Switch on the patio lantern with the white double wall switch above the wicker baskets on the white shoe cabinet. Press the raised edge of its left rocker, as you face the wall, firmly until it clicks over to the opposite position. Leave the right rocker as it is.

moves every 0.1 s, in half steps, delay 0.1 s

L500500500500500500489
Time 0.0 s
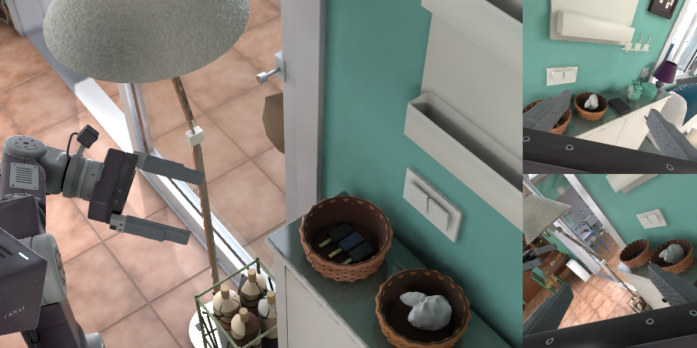C548 R528751364485526596591541504110e482710317 L464741445595528487487497401110e415709395

L513506506501498502500
L535516515501496504473
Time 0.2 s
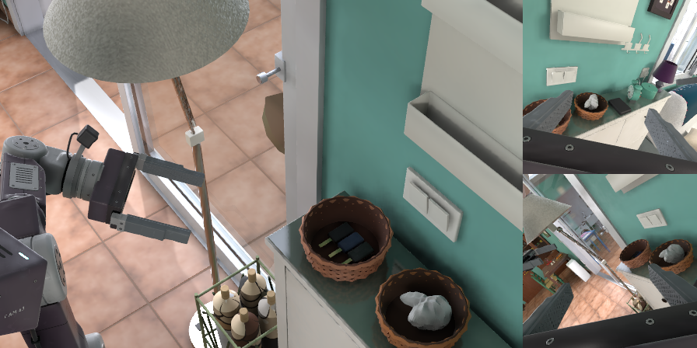C548 R528751364485525596591541504110e482710317 L465742446595528487488497401099e415709395

L560528525500494504500
L578538533500492506480
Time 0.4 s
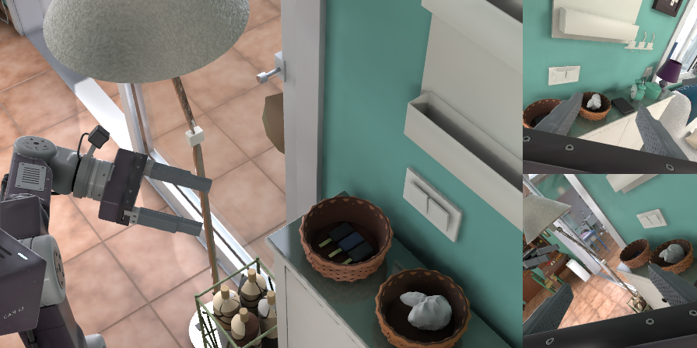C548 R528751364485525596591540503110e482710317 L471744448595530489489496401078e415709395

L589544538501490508500
L591546539501490508480
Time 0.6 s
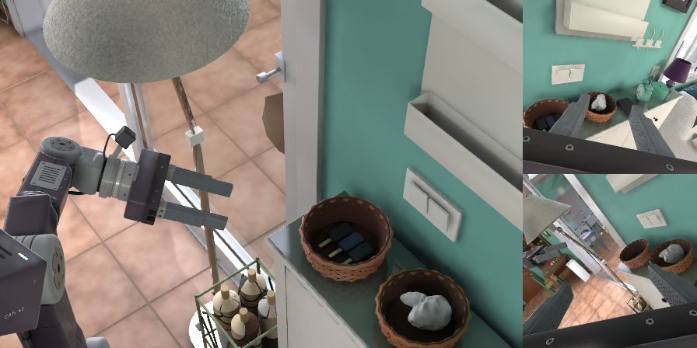C548 R528751364485525596591541503110e482710317 L481749452594533491492496400058e415709397

L589544539501488508500
L589544539503488508480
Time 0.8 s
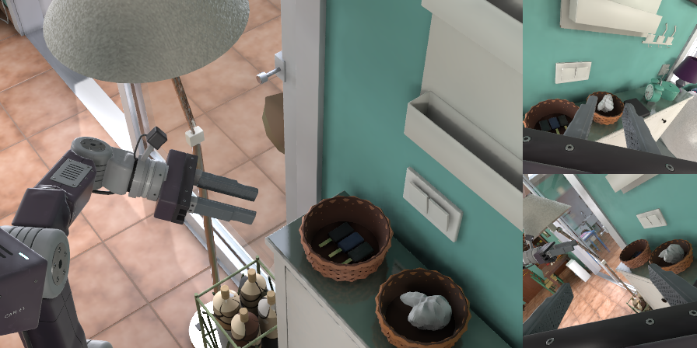C548 R528751364485526596591541503110e482710317 L491754456593536494495496400038e415709401

L591544539503488508500
L590546537502488510482
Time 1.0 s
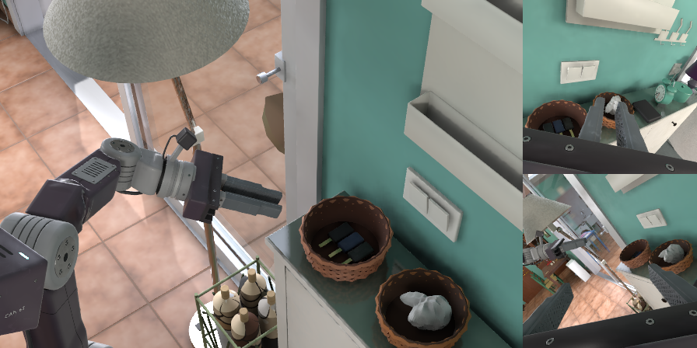C548 R528751364485526596591541503110e482710317 L501759460592538498499497400018e418710406

L590546537501488508500
L590546537503488508500
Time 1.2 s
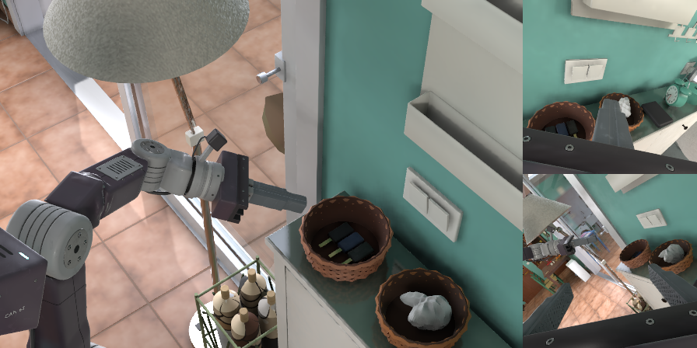C548 R528751364485526596591541503110e482710317 L511764464591542501503497400000e422711412

L590546537503488508500
L590544537503488508500
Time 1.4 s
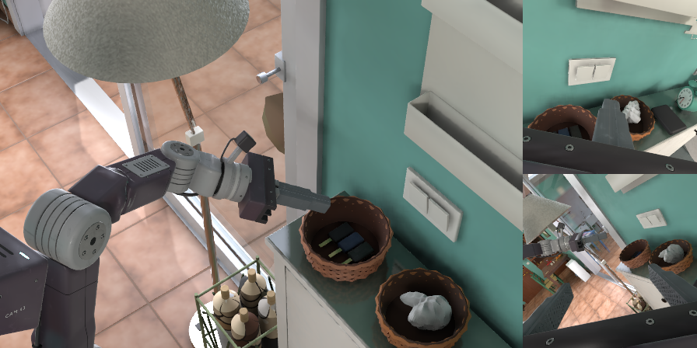C548 R528751364485526596591541503110e482710317 L521770468589545505506498400000e428713417

L585544534503490508500
L580540532502490506500
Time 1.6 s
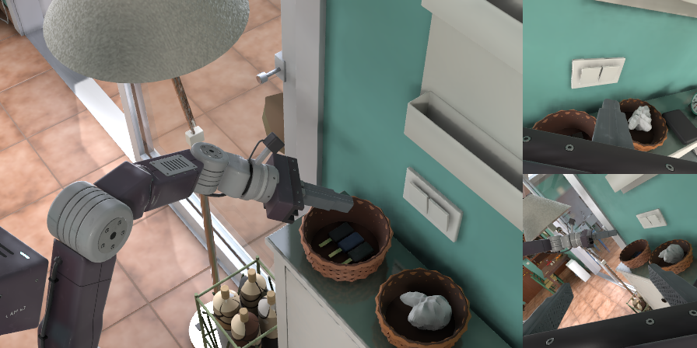C548 R528751364485526596591541503110e482710317 L528773471588547507509499400000e431715419

L567532526501492504500
L549522518501494504500
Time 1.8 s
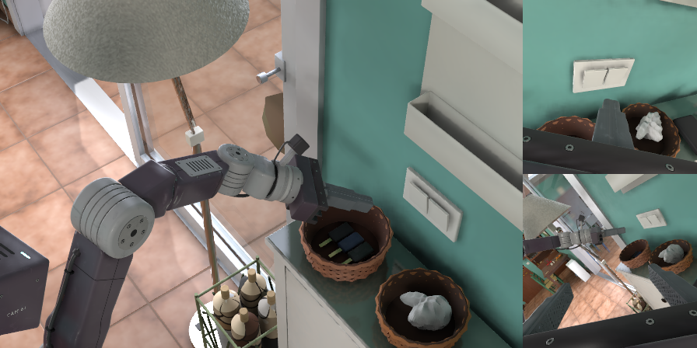C548 R528751364485526596591541503110e482710317 L539779475586549510512499401000e440720425

L528512511
hold
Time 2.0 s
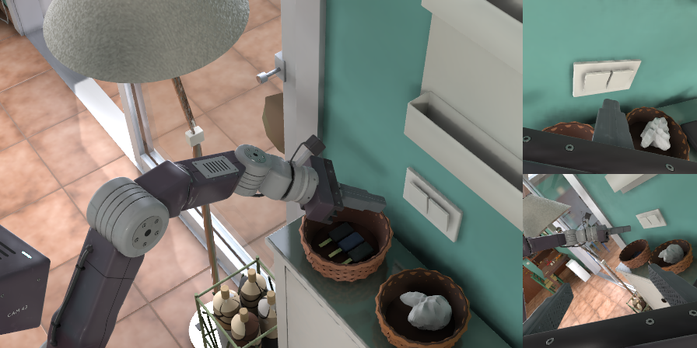C548 R528751364485526596591541503110e482710317 L542781476586550511513500401000e443722426

hold
L496498500500498500500
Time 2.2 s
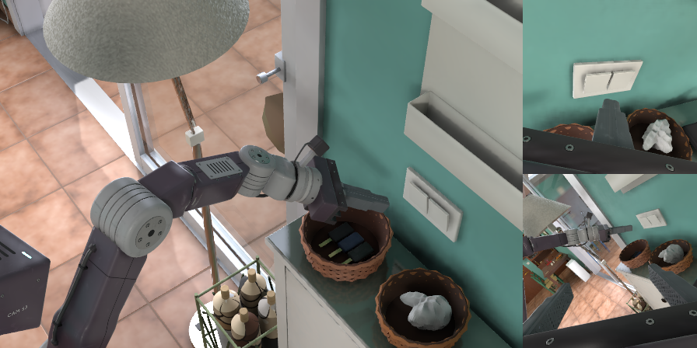C548 R528751364485526596591541503110e482710317 L542780476586550512514500401000e443722426

hold
hold
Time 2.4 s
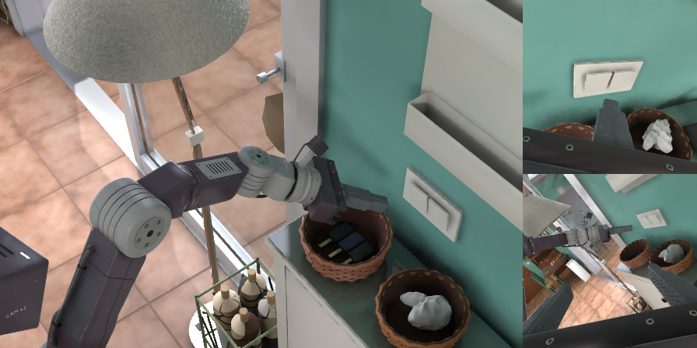C548 R528751364485526596591541503110e482710317 L542780477586550512514500401000e443722426

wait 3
L496496500
hold
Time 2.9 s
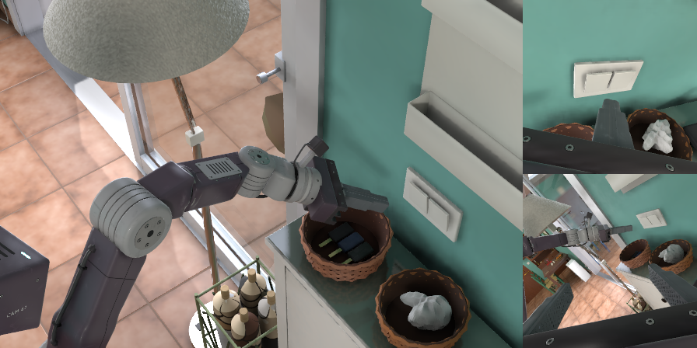C548 R528751364485525596591541503110e482710317 L542780477586550512514500401000e443721426

hold
L502500499
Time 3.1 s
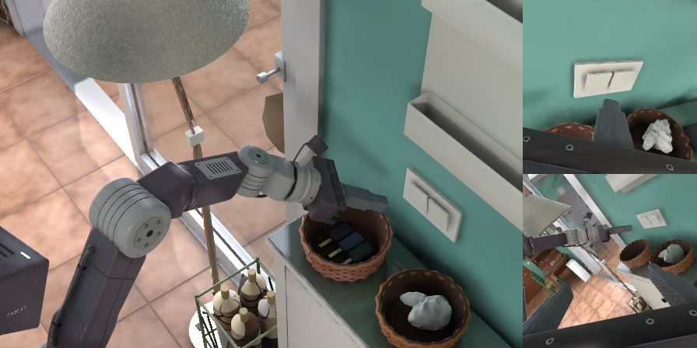C548 R528751364485525596591541503110e482710317 L542780477586550512514500401000e443721426

L521506505
L542514514
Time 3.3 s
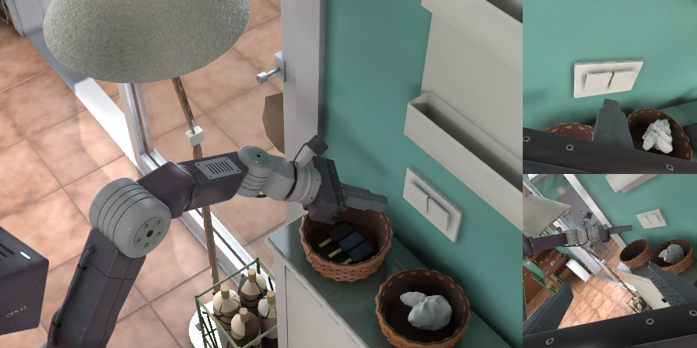C548 R528751364485525596591541503110e482710317 L543780477586550512514500401000e444723427

L554518518502500499500
L552516519
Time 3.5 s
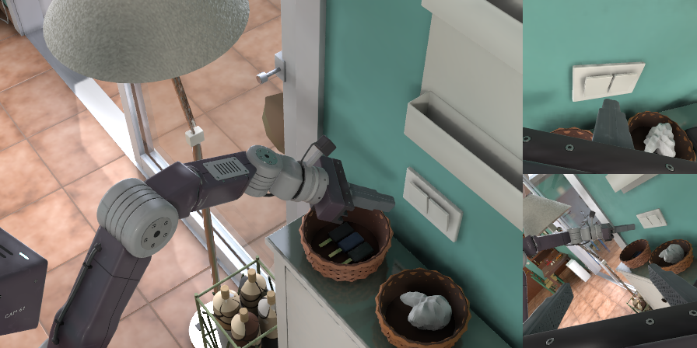C548 R528751364485525596591541503110e482710317 L548782478585551512514500401000e448726430

R498498501 L541508519
L531500520
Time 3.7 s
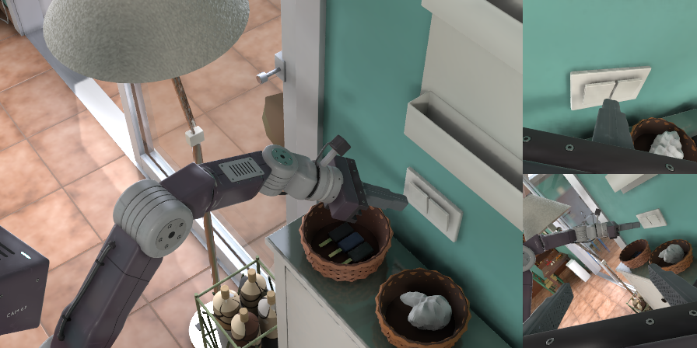C548 R528751364485526596591541503110e482710317 L554784481585551512514500401000e452730432

L524496519
L518496515
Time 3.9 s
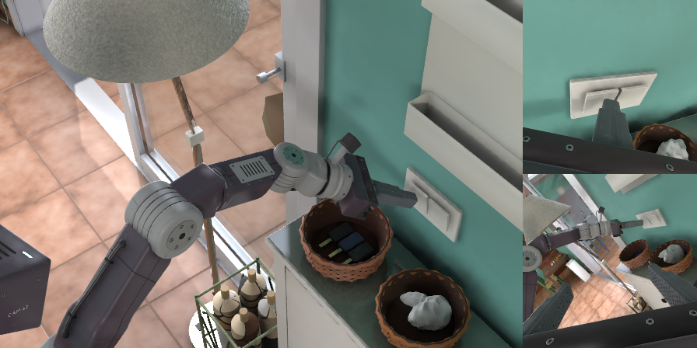C548 R528751364485526596591541503110e482710317 L557784483585551512514500401000e454733433

L512498508
hold
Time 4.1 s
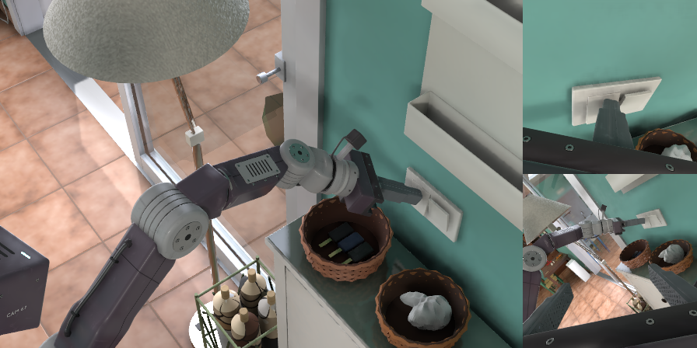C548 R528751364485525596591541503110e482710317 L559784484585551512514500401000e455735434

hold
hold
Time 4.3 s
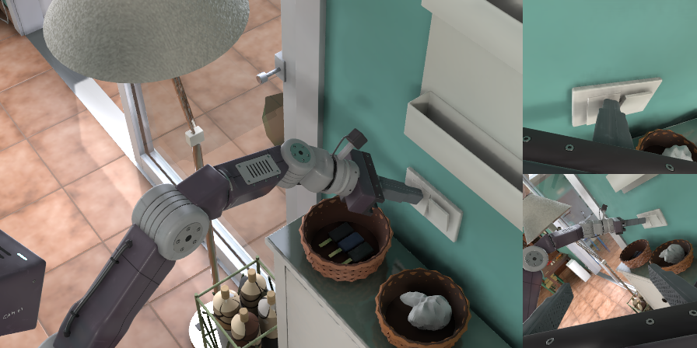C548 R528751364485525596591540504110e482710317 L559784484585551512514500401000e455735434

L480498486
L453494471501500497533
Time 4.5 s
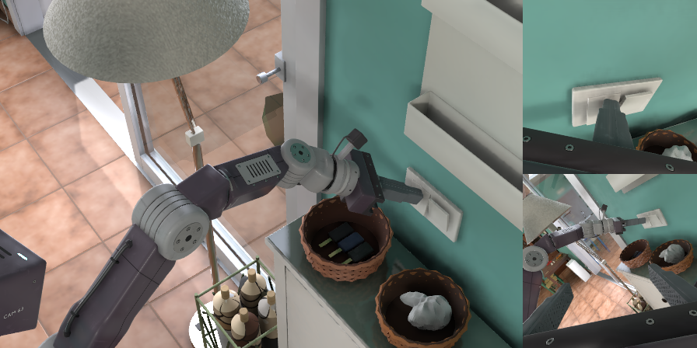C548 R528751364485525596591541503110e482710317 L559784484586550512514500401000e454733433

L425482464
L406466465500500500540
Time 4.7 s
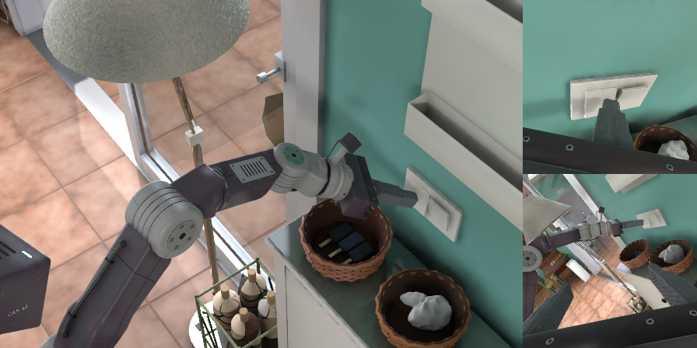C548 R529751364485526596591541504110e482710317 L553784480586549513514501401006e448726429

L398458465498500501540
L401462469499502503540
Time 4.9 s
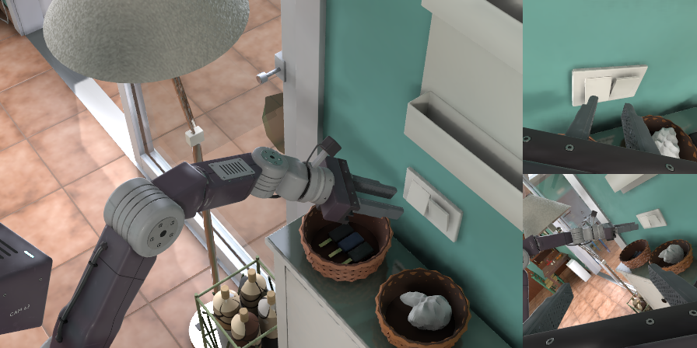C548 R528751364485525596591541504110e482710317 L543780477586549513515501401054e440720424

L417468473499502503540
L437476479499502503530
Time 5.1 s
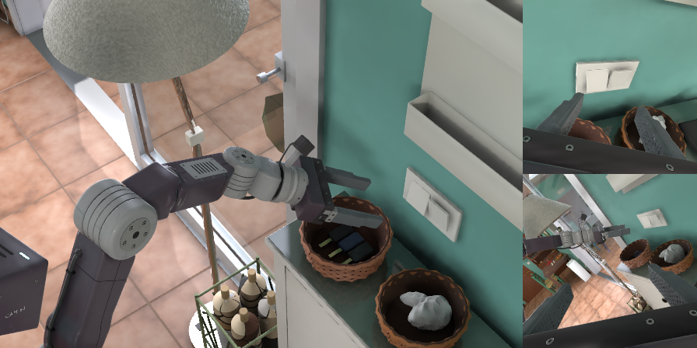C548 R528751364485525596591541504110e482710317 L532775473586549513515501401094e434716420

L465488487
L488496496
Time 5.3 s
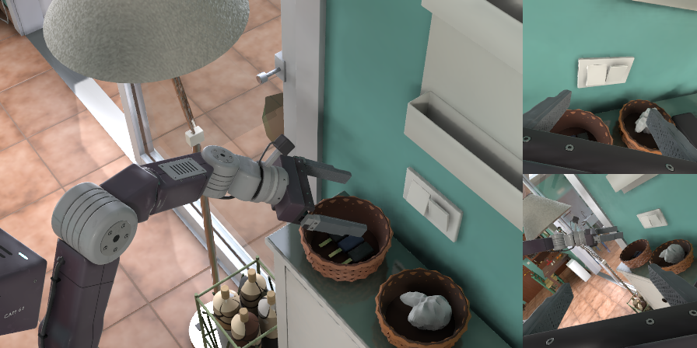C548 R528751364485525596591541504110e482710317 L526773472586550513514501401110e431714418

L497500499500500500500
hold
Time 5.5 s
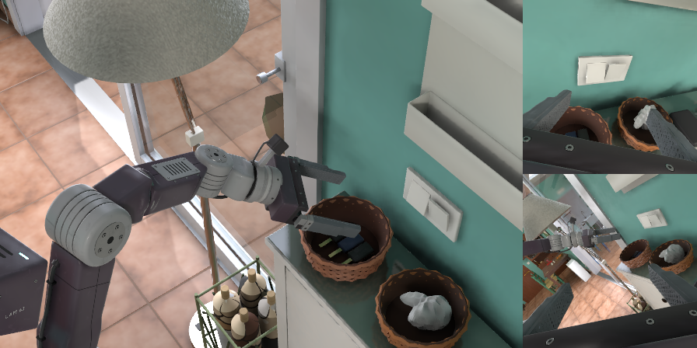C548 R528751364485525596591541504110e482710317 L526773471586550512514500401110e431714417

hold
hold
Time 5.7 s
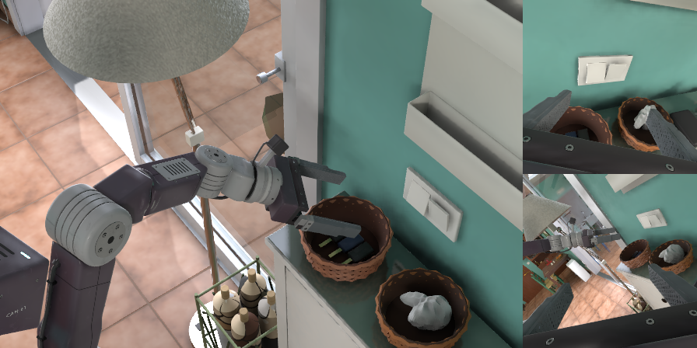C548 R528751364485525596591541504110e482710317 L526773471586550513514500401110e431714417

hold
hold
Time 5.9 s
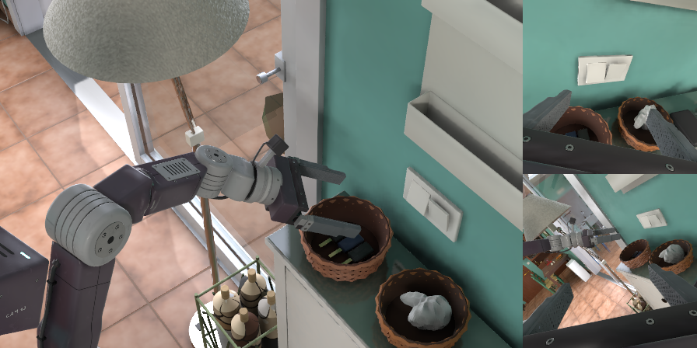C548 R528751364485525596591541504110e482710317 L526773471586550513514500401110e431714417

hold
hold
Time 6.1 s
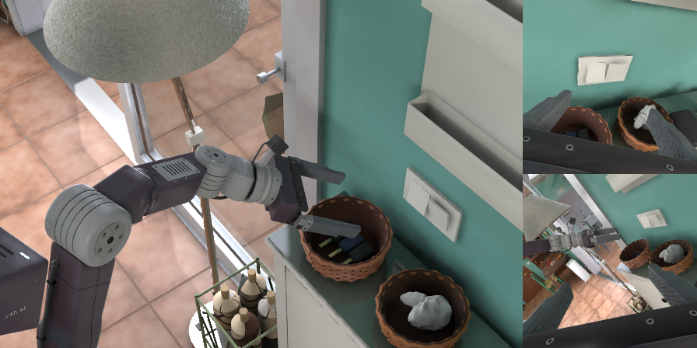C548 R528751364485525596591541504110e482710317 L526773471586550513514500401110e431714417

hold
hold
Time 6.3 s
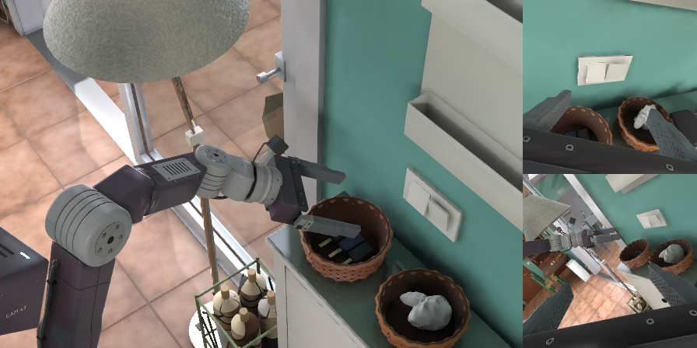C548 R528751364485525596591541504110e482710317 L526773471586550513514500401110e431714417

done
